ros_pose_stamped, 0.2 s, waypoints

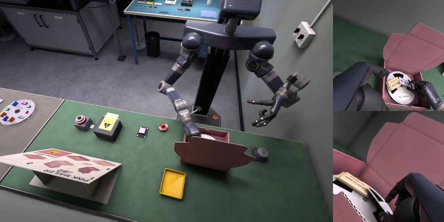R 609 -78 897, 55 33 -77, 65 41 64, 10, tips 15 29 125, 15 64 125, 6 44 74, -10 40 66, -21 39 59. L 478 147 1092, 5 -86 -51, -94 -21 26, 96, tips 15 12 122, 24 -104 125, 7 -106 125, -10 -40 66, -22 -39 60. Base. Camera 991 -183 1699, -58 -11 -81, -20 98 1
right_pose: {position: {x: 0.6090, y: -0.0779, z: 0.8972}, orientation: {x: 0.457, y: 0.821, z: 0.297, w: 0.168}}
right_gripper: {position: 0.0101}
right_thumb: {thumb_x: 0.0152, thumb_y: 0.0292, thumb_z: 0.1247}
right_index: {index_x: 0.0154, index_y: 0.0644, index_z: 0.1254}
right_middle: {middle_x: 0.0062, middle_y: 0.0441, middle_z: 0.0735}
right_ring: {ring_x: -0.0097, ring_y: 0.0401, ring_z: 0.0657}
right_little: {little_x: -0.0214, little_y: 0.0386, little_z: 0.0594}
left_pose: {position: {x: 0.4778, y: 0.1466, z: 1.0921}, orientation: {x: 0.717, y: -0.493, z: 0.304, w: 0.389}}
left_gripper: {position: 0.0960}
left_thumb: {thumb_x: 0.0149, thumb_y: 0.0124, thumb_z: 0.1225}
left_index: {index_x: 0.0236, index_y: -0.1040, index_z: 0.1249}
left_middle: {middle_x: 0.0065, middle_y: -0.1062, middle_z: 0.1250}
left_ring: {ring_x: -0.0104, ring_y: -0.0401, ring_z: 0.0665}
left_little: {little_x: -0.0216, little_y: -0.0389, little_z: 0.0599}
base: {forward: 0.0000, left: 0.0000, turn_left: 0.000}

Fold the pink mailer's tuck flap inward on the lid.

right_pose: {position: {x: 0.6082, y: -0.0785, z: 0.8978}, orientation: {x: 0.457, y: 0.821, z: 0.297, w: 0.168}}
right_gripper: {position: 0.0100}
right_thumb: {thumb_x: 0.0151, thumb_y: 0.0291, thumb_z: 0.1247}
right_index: {index_x: 0.0152, index_y: 0.0640, index_z: 0.1254}
right_middle: {middle_x: 0.0065, middle_y: 0.0432, middle_z: 0.0742}
right_ring: {ring_x: -0.0097, ring_y: 0.0399, ring_z: 0.0656}
right_little: {little_x: -0.0209, little_y: 0.0388, little_z: 0.0588}
left_pose: {position: {x: 0.4792, y: 0.1456, z: 1.0926}, orientation: {x: 0.718, y: -0.495, z: 0.303, w: 0.385}}
left_thumb: {thumb_x: 0.0149, thumb_y: 0.0064, thumb_z: 0.1235}
left_index: {index_x: 0.0237, index_y: -0.1008, index_z: 0.1244}
left_middle: {middle_x: 0.0065, middle_y: -0.1016, middle_z: 0.1250}
left_ring: {ring_x: -0.0104, ring_y: -0.0402, ring_z: 0.0665}
left_little: {little_x: -0.0210, little_y: -0.0387, little_z: 0.0601}
base: {forward: -0.0001, left: -0.0002, turn_left: 0.000}
